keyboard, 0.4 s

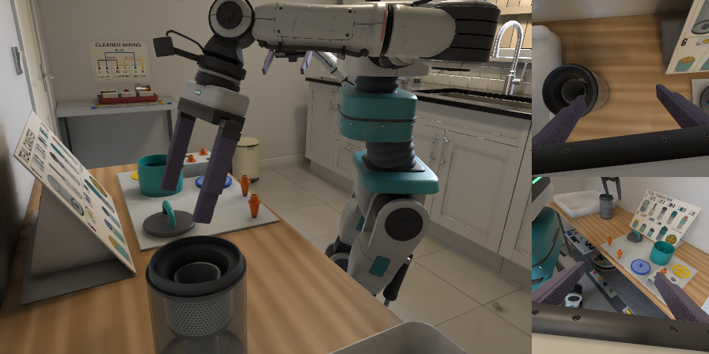R 63 94 1362, -26 48 -83, -95 4 32, 128. L -118 218 507, -29 94 -19, -53 1 85, 128. Camera 429, 0 34 94, 100 -1 0

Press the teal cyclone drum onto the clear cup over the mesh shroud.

L> a25 f2 w92 e6
